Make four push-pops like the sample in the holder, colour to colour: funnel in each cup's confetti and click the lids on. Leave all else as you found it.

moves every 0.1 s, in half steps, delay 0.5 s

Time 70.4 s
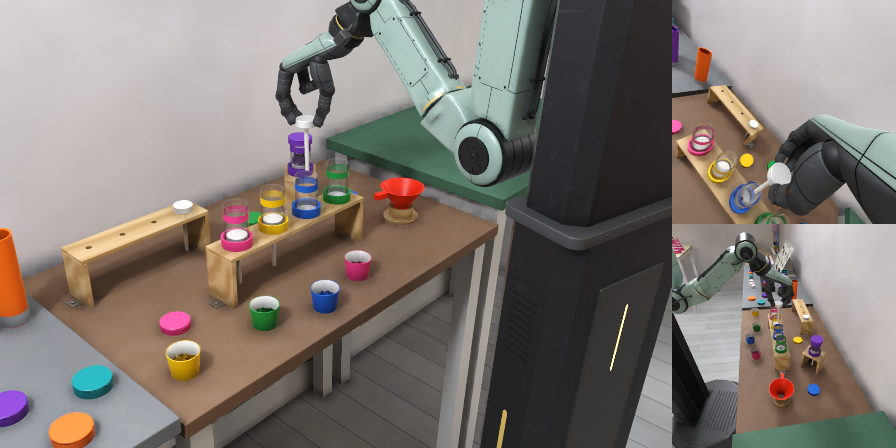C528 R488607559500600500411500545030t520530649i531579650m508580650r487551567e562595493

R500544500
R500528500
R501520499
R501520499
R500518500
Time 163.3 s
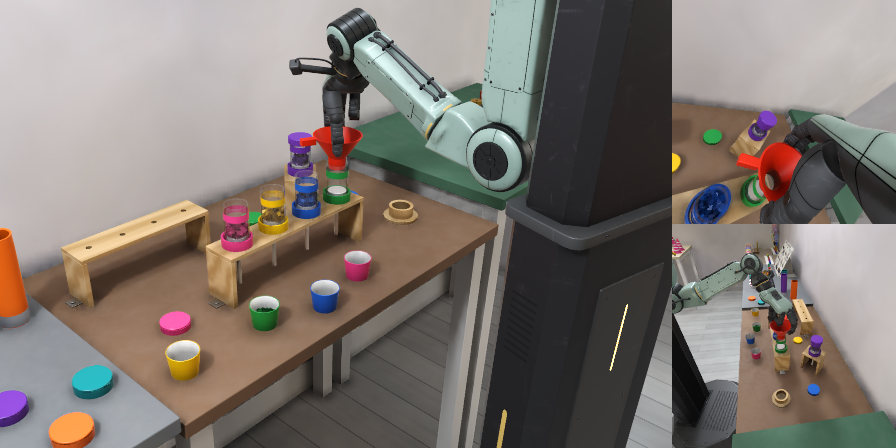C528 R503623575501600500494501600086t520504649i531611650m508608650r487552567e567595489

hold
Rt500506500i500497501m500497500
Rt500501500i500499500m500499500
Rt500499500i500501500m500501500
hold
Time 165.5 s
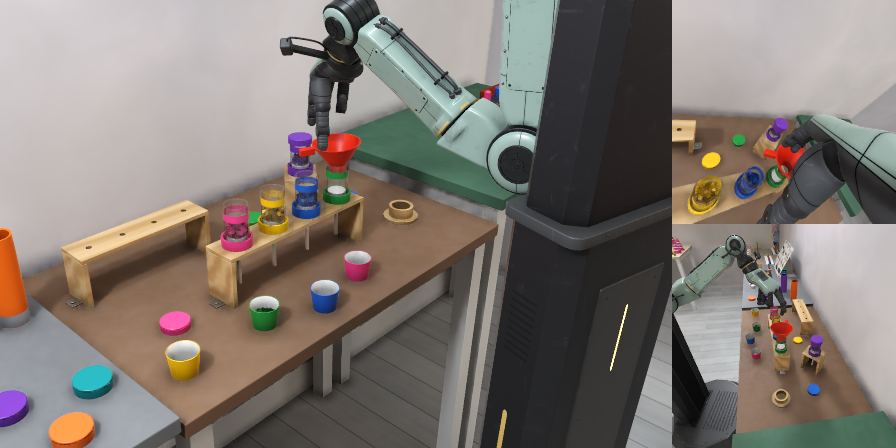C528 R494610551491600499490500600112t519490648i531620651m508622650r487548580e573595487

R472542412496494513500
R472560418494494514500
R476578428496494513500
R482592442496494513500
R488600456496494513500
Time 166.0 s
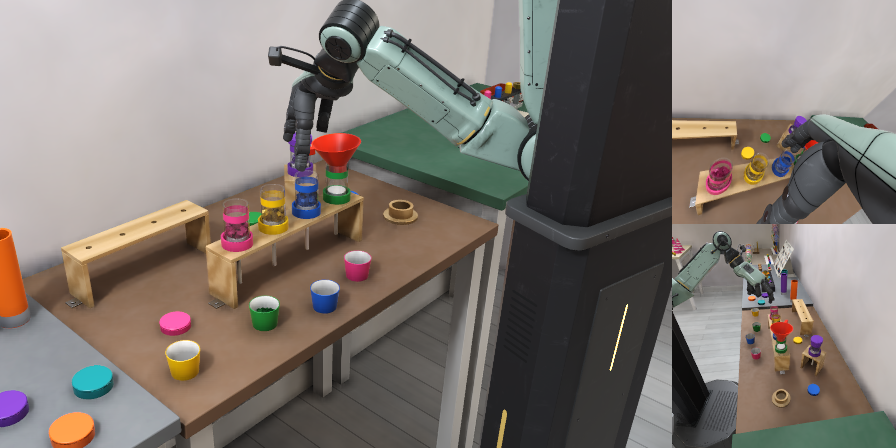C528 R485610526479598498486500599112t519490648i531620651m508622650r487548580e582594490

R493602470496494513500
R496600482496496513500
R500588489497496511500
R501570493497496508500
R503548497497498506500
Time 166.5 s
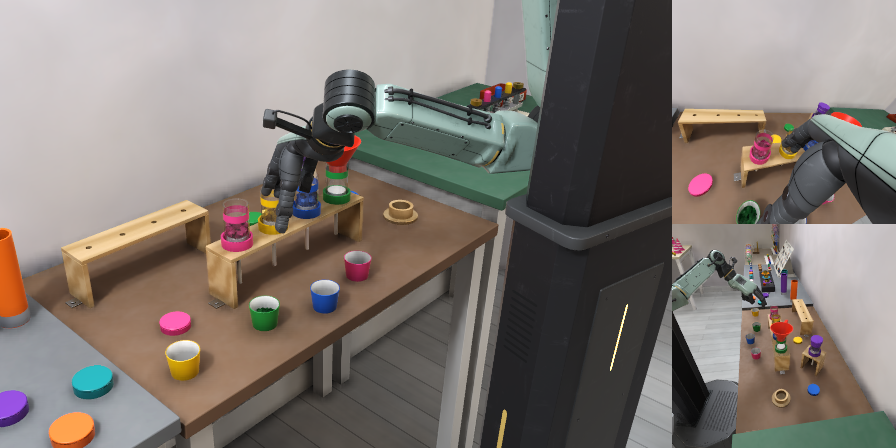C528 R479630506468595494481500598112t519490648i531620651m508622650r487548580e589592498

R501522501
hold
hold
hold
hold
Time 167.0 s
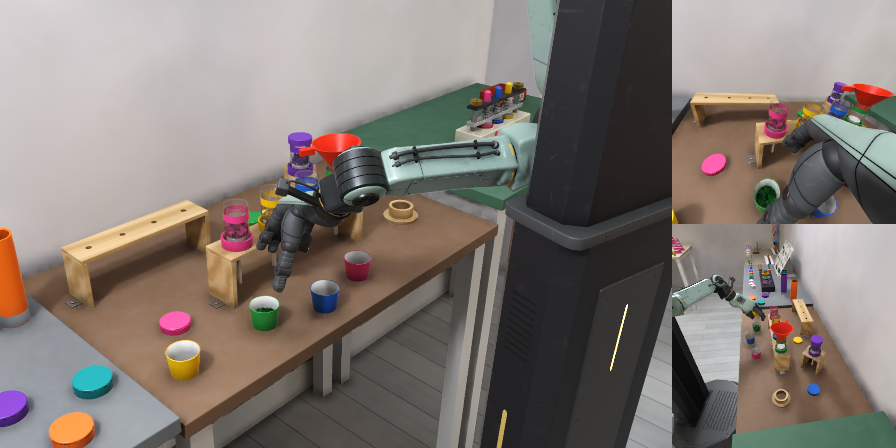C528 R477653502460591491477500597112t519490648i531620651m508622650r487548580e593591501

R499530499t500504500i500500499m500497500
R496558499t500508500i500497499m500494500
R492560497t500510500i500494499m500491500
R489552497t500510500i500494499m500490500
R489546497t500510500i500493499m500489500
R489540497t500511500i500492500m500489500
R489530497t500511500i500490500m500489500
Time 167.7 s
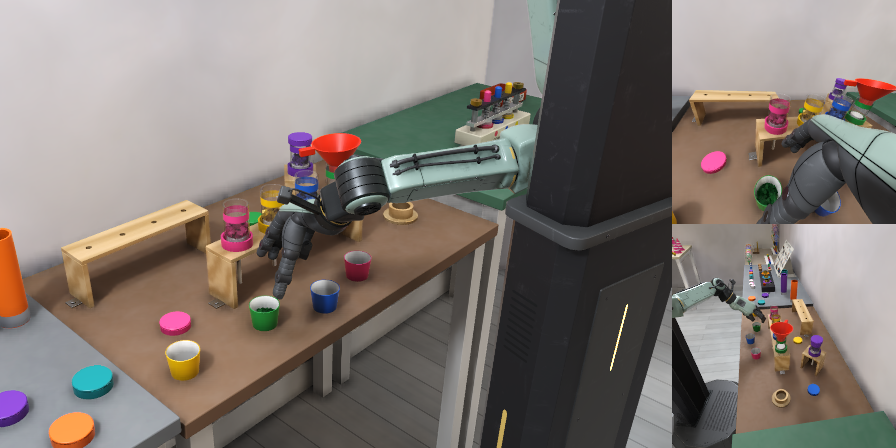C528 R477657502459591490477500597110t519491649i531619651m508622650r487548580e593591501

R493522499t500511500i500490500m500489500
R494510500t500510500i500490500m500489500
Rt500510500i500490500m500489500
Rt500509500i500489500m500490500
Rt500509500i500489500m500495500
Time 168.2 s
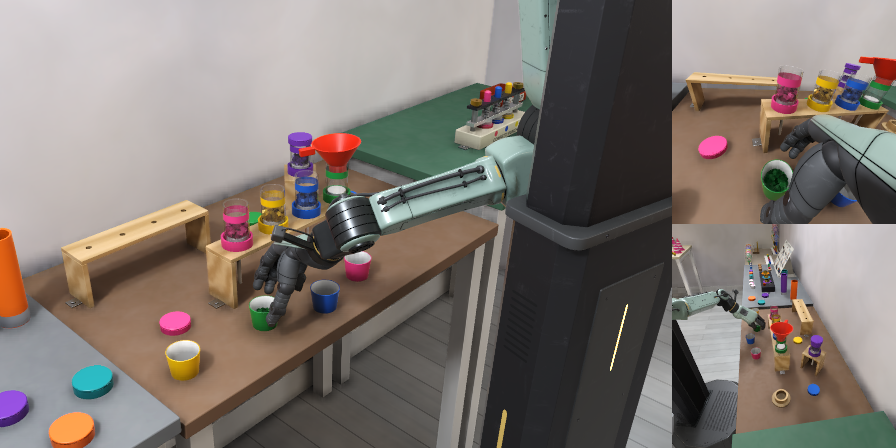C528 R474672501459591490477500597080t519507649i531608650m508606650r487548580e587592499

Rt500497500i500494500m500500499
Rt500499499i500499499m500498499
Rt500504499i500498499m500496499r500500499
R500498500t501510498i500497499m500495499r500500497
R500478500500498500500t501512499i500496500m500495499r500500496
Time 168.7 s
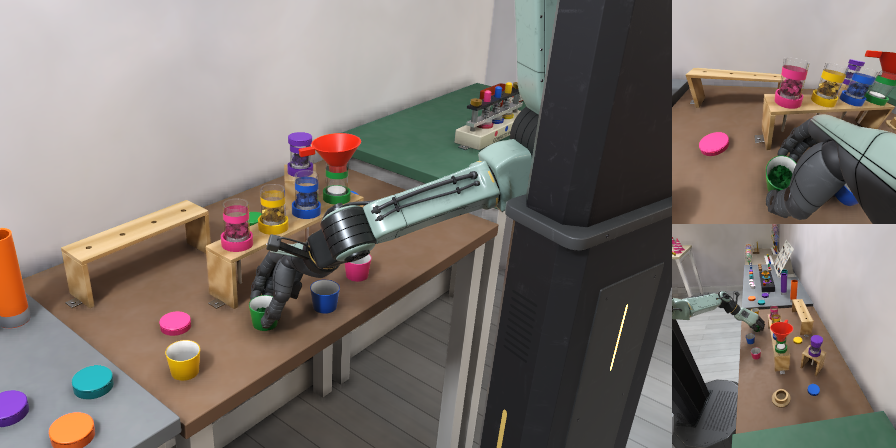C528 R473675501459591490477500597048t519523649i531592650m508589650r487548580e585593498

R500456500501498499500r500500496
R499432504503496497500m500494499r500500497
R499414507504494493500i499495499r500500497
R498404513504494490500t500509498r500500497
R496400518503492492500
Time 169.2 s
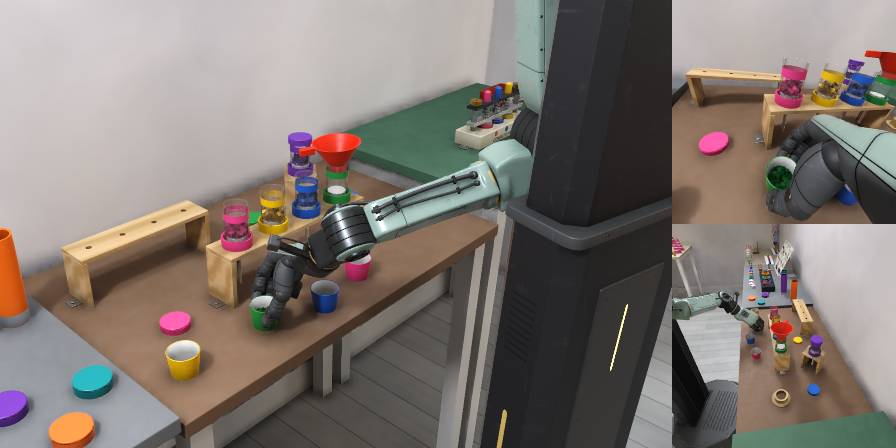C528 R473674501459591490477500597045t520523648i531587650m508587650r487548579e585593498

R496400527503492492500r500501497
R497400537504492490500
R498404547506492492500r500501497
R501410555506492492500
R504418564504492490500r500501498
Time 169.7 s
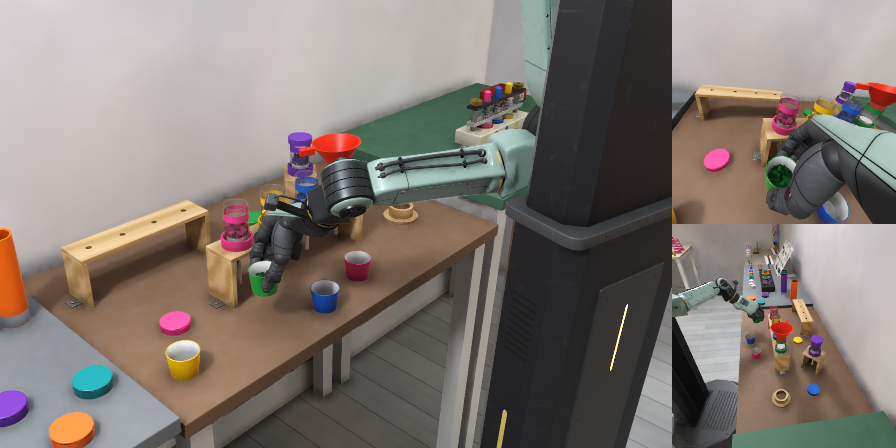C528 R473654503464593491473499596044t520524649i531586650m508587650r487548573e589592499

R508424571504494490500
R511434576506494492500
R515446581506492492500t501510499r500501499
R521456584506492492500
R526464586506494492500
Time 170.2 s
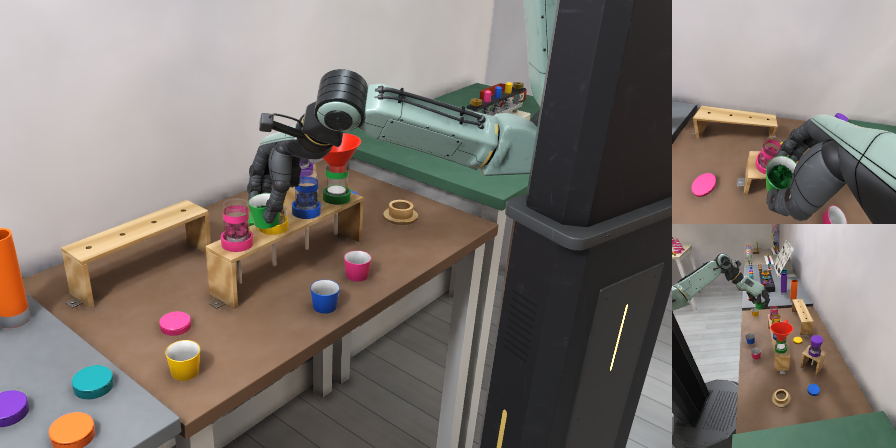C528 R473627514473596492465498594044t520523648i531586650m508587650r487550569e588592493

R532474586504494490500
R536482585504494490500
R540490584506494492500
R549498584506494492500
R556504582506494492500
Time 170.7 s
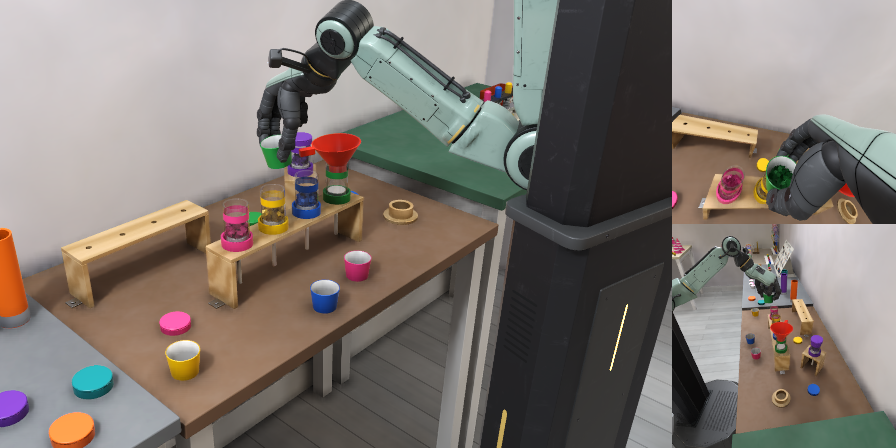C528 R477610536481598493458498591044t520523648i531586650m508587650r487551567e577594487

R563510578506494492500
R566516573504494490500
R570522566504492490500
R565522551506494492500
R549518533504496493500
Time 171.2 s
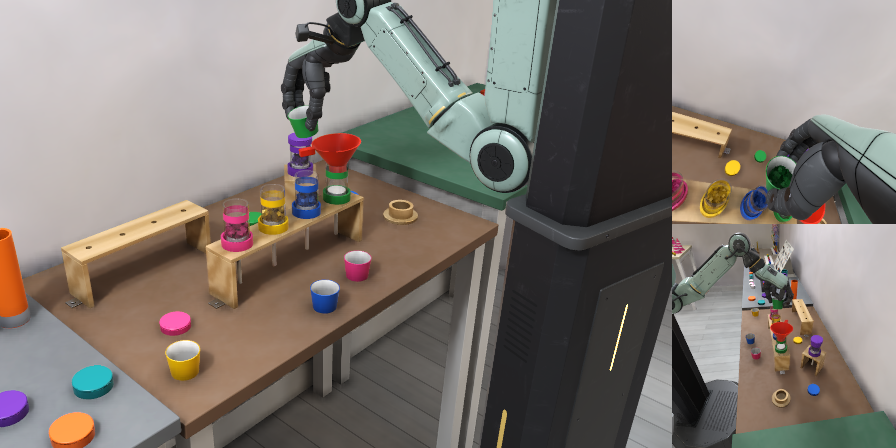C528 R489606560490599496452499588044t520523649i531586650m508587650r487551567e567595489

R531512517503498494500
hold
R501500501
hold
hold
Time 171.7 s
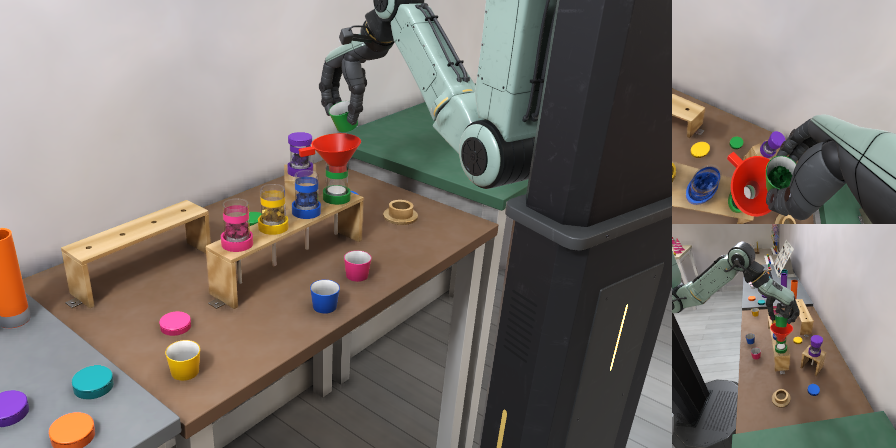C528 R507611579497600499446500584044t520523649i531586650m508587650r487551567e564595490

hold
hold
R497500497507500493500
R496502496514498486500
R496504496517498480500
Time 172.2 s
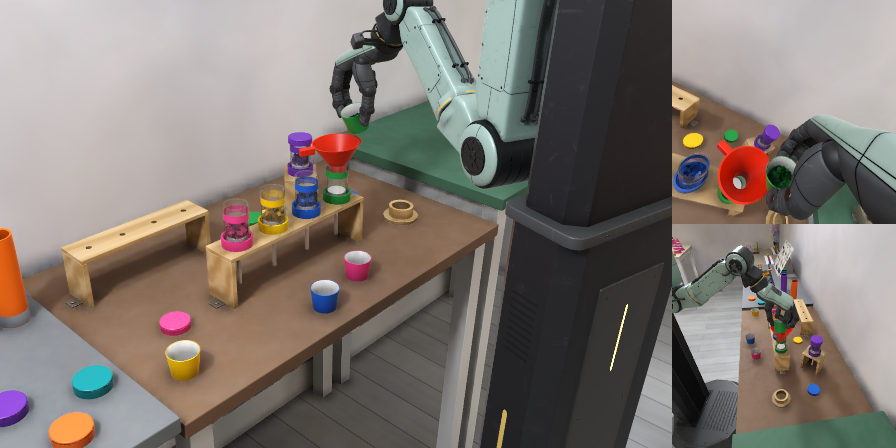C528 R512612581500600500445500584044t520523649i531586650m508587650r487551567e564595490

R496504496517498477500
R493504496519498473500
R490504496520500469500
R489504494520500469500
R490504493520500469500
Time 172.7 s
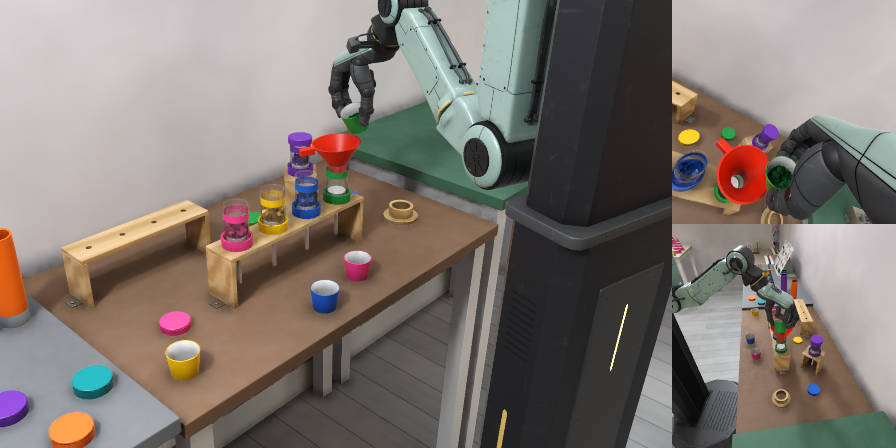C528 R511612581505600505445499583044t520523649i531586650m508587650r487551567e565595489

R490506493520500469500
R490506493520500469500t500510499i500497500m500494498
R490508493521500468500
R489508494521500468500
R489508494520498469500
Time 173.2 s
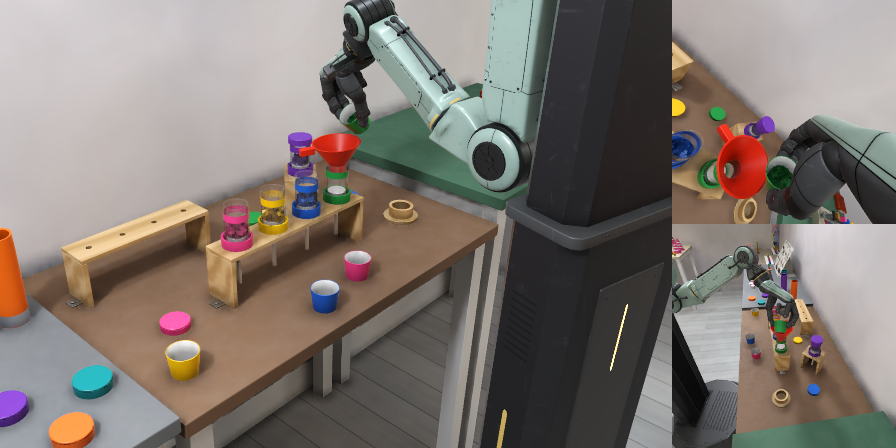C528 R510613581531592523443498582044t520523649i531586650m508587650r487551567e567595488

R490510493520500469500
R490510493520500469500
R490508493520500469500
R490508493520500469500
R490508493520500469500
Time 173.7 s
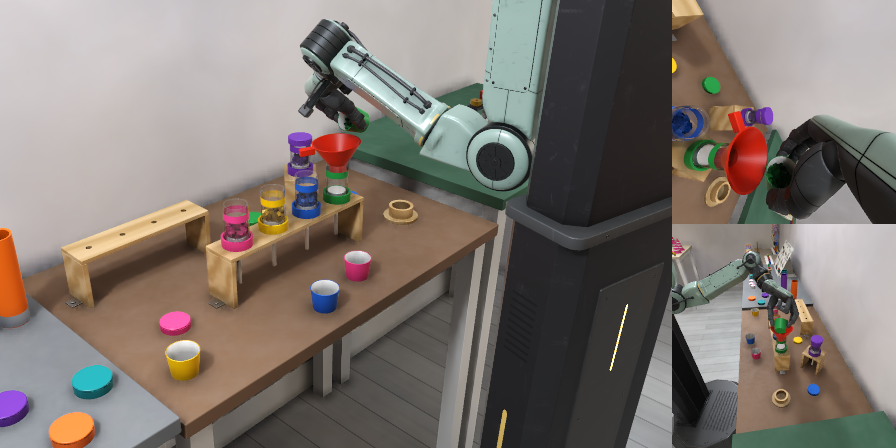C528 R509614580557572540443499582044t520524649i531586650m508587650r487551567e566595491

R492508494519500468500
R490508496519500468500
R492508494520500469500
R492508494520500469500
R492506494519500470500
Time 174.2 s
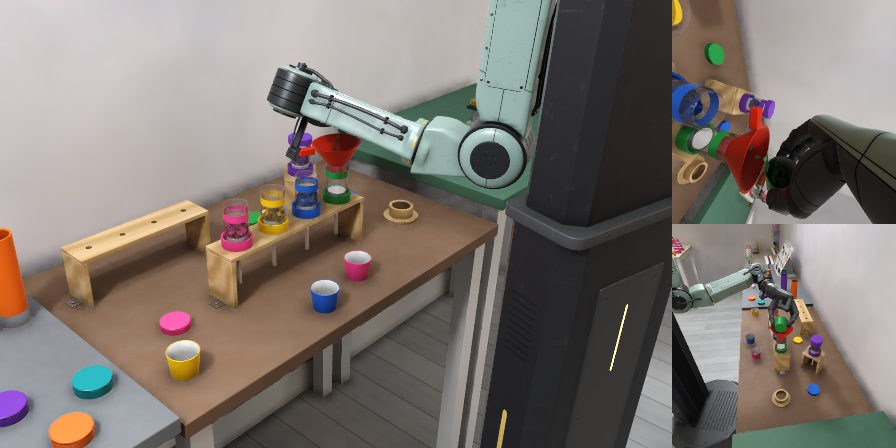C528 R507615578574542552443500582044t520524649i531586650m508587650r487551567e562595493

R493506496517500472500
R494506497514500477500
R497504497511500483500
R499502499507500490500
hold
